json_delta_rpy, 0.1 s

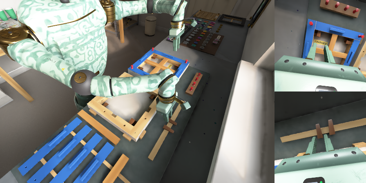R 680 -28 46, 26 -1 -97, -1 -100 1, 26. L 523 368 163, 22 0 -98, -1 -100 0, 26. Base. Camera 720 -350 562, -36 54 -76, 82 57 1

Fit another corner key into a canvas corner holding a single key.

{"right": {"position": {"x": -0.1, "y": -0.1, "z": -4.8}}}
